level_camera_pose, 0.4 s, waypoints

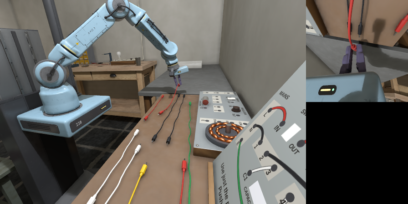R 132 225 878, 24 97 1, -97 24 5, 11. Base. Camera 304, -2 35 94, 100 7 0
R533556469524597501403524505011 B500500500

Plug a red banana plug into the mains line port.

R546549474541585468409536479000
